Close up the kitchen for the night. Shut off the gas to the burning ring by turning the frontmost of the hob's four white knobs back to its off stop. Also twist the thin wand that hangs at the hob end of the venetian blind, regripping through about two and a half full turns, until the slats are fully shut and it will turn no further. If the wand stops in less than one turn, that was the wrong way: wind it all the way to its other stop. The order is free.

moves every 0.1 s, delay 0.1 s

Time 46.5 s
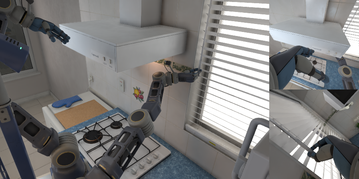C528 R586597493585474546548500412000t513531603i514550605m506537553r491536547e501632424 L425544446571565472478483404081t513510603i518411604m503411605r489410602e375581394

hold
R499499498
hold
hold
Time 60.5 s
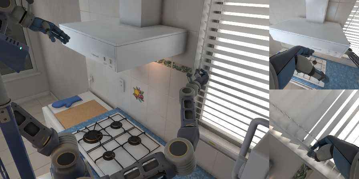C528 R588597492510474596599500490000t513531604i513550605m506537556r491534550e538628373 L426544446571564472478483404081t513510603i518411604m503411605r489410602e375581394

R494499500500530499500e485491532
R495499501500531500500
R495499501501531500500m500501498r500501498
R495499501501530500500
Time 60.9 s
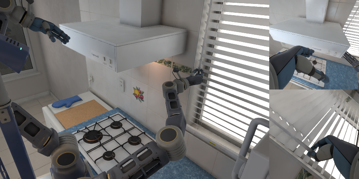C528 R587597492551474582585500447000t513531604i513550605m506537554r491535548e530625390 L426544446571565472478483404081t513510603i518411604m503411605r489410602e376581394

R496498501500529500500
R496498501500527500500
R496499501500522500500
R497499500500515500500
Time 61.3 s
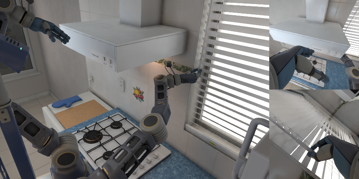C528 R587597493578474557559500419000t513531604i513550605m506538553r491536547e515628411 L426544446571565472478483404081t513510603i518411604m503411605r489410602e376581394

R499498501500510500500
R499498500501508500500
R497499498500506500500
hold
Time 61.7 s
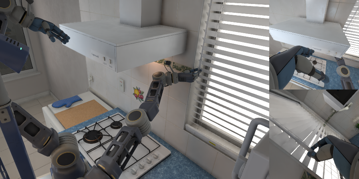C528 R586597493585474546548500412000t513531604i513550605m506538553r491536547e501632424 L425544446571564472478483404081t513510603i518411604m503411605r489410602e375581394

hold
hold
R501498500501496500500t502514494i503485494
R501499499501492500500t500499500i500499500
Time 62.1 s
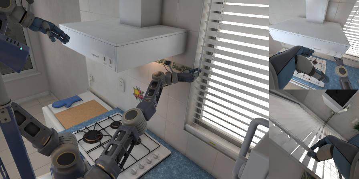C528 R586597493585474547549500413000t513532604i513551605m506538553r491536547e503632423 L425544446571564472478483404081t513510603i518411604m503411605r489410602e375581394

R501499496500487500500t500497500i500502500
R502498496500482499500t500496500i499503500
R502498496500479500500t500493500i499505500m500500502r500499502e541490453
R502499495500475500500t500493501i499506500m500500505r500499504e539494450
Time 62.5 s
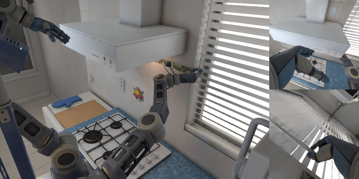C528 R587597493571474566568500427006t513527604i513554605m506538553r491535547e521626404 L426544446571564472478483404081t513510603i518411604m503411605r489410602e375581394

R502499495500471500500t500495501i500502500m499500506r500500505
R503499495500469500500r500499505
R503498496500469500500i500498500m500500503r500499504
R503498497500469500500m500500502r500499503
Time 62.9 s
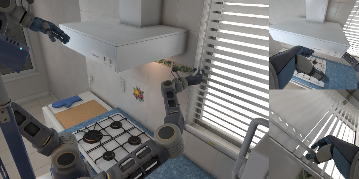C528 R587597492536474590593500463012t513522605i513557605m505538559r491534553e534625382 L426544446571564472478483404081t513510603i518411604m503411605r489410602e375581394

R503498498500469499500m500500502r500500502
R504499498500468499500m500500502
R504500498500469500500
R503499498500472500500
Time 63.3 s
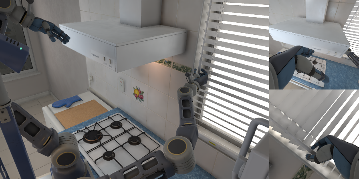C528 R588597492492474596600500508012t513522605i513556605m505537561r491534555e539628371 L426544446571564472478483404081t513510603i518411604m503411605r489410602e375581394

R503499499500476500500m500500501
R501498500500485500500
R499499499500494499500m500499501
R498499499
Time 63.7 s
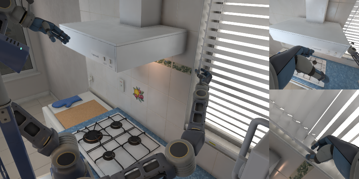C528 R588597492470474592595500531012t513522605i513556605m505537562r491534555e540631372 L426544446571564472478483404081t513510603i518411604m503411605r489410602e375581394

hold
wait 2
Rt500506500i500495500
hold
Rt500506500i500495500
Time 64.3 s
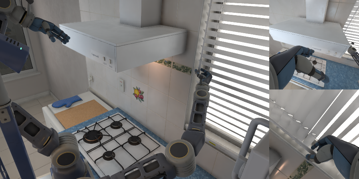C528 R588597492470474592595500531008t513524605i513554606m505536562r491534555e540631372 L426544446571564472478483404081t513510603i518411604m503411605r489410602e375581394

Rt500506500i501494500
Rt500505500i500499500
Rt500504499i501496499
Rt502515494i503484494m500500499r500500499
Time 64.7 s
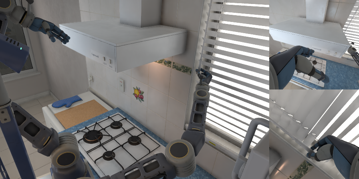C528 R588597492470474592595500531002t513529605i513551606m505536562r491534555e540631372 L426544446571564472478483404081t513510603i518411604m503411605r489410602e375581394

Rt503525488i505474487m500500497r500500497
R498499499500503500500t504529485i506470484
R497499498500510500500m500500497
R496499498500517500500i506470484m500500497r500500498
R495499498500524500500r500500498e498493499
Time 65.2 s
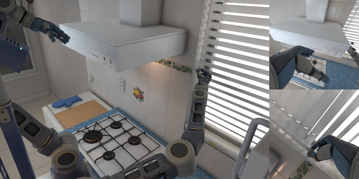C528 R588597492479474594598500521000t513531604i513550605m506537559r491534552e540629371 L426544446571564472478483404081t513510603i518411604m503411605r489410602e375581394

R495499499500529500500m500500497r500500498e495492509
R494499499500530500500e491490518
R494499499500530500500t503528486m500500497r500501498e488491528
R495499500500531500500
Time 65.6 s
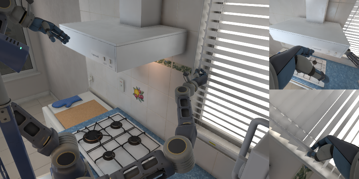C528 R587597492519474595598499480000t513531604i513550606m506537556r491534550e536626378 L426544446571564472478483404081t513510603i518411604m503411605r489410602e375581394

R495499500500531500500
R495499501500531500500m500501498r500501498
R495499501501530500500
R495499501501528500500
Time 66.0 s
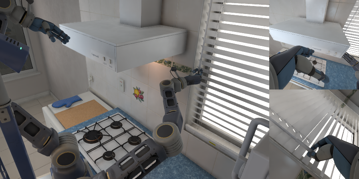C528 R587597492559474577579499439000t513531604i513550606m506537553r491535548e526625397 L426544446571564472478483404081t513510603i518411604m503411605r489410602e375581394

R496499501500526500500
R497499501500519500500
R497499500500512500500
R499498501501509500500
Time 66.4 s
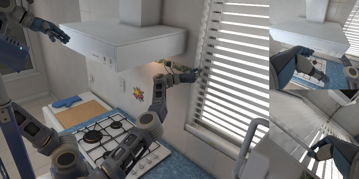C528 R587597493580474553555499417000t513531604i513550606m506538553r491536547e511629416 L426544446571565472478483404081t513510603i518411604m503411605r489410602e375581394

R498499500501508500500
R497499498500505500500e466511524
Re486504509
R498499498
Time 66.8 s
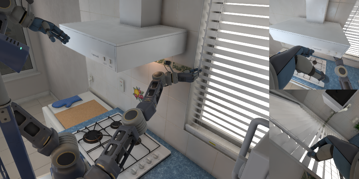C528 R587597493585474545547500412000t513531604i513550606m506538553r491536547e498633426 L426544446571564472478483404081t513510603i518411604m503411605r489410602e375581394

hold
hold
R500498500500496500500t503525488i505474486
R500499499500492500500t501511496i502488496
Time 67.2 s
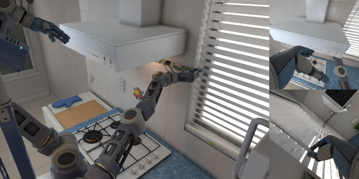C528 R587597493585474545547500412000t513531604i513550606m506538553r491536547e502632423 L425544446571564472478483404081t513510603i518411604m503411605r489410602e375581394

R500499496500487500500t500499500i500501500
R501499496500483500500t500497500i499502500
R501499496500481500500t500495500i499504500
R502499496500477500500t500493500i499506499m500499504r500499503
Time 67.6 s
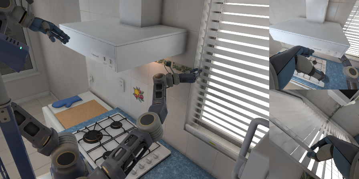C528 R587597493574474562564500423004t513528604i513552606m506538553r491536547e522627404 L425544446571564472478483404081t513510603i518411604m503411605r489410602e375581394

R502498496500472500500t500493500i500505499m500499503r500499504
R503499496500469500500t500496500i500502499m500499507r500499504
R503499497500469500500t500499500m500500504r500499505
R503499497500469500500i500499500r500499504
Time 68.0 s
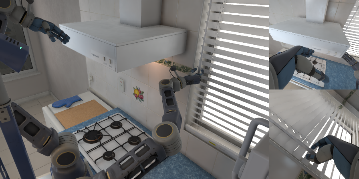C528 R587597492543474586590500455012t513522604i513557605m506536557r491535551e534625383 L426544446571564472478483404081t513510603i518411604m503411605r489410602e375581394

R503499498500469500500m500500502r500499504
R504499498500469499500r500500502
R504498499500469499500
R504499499500471500500m499500502
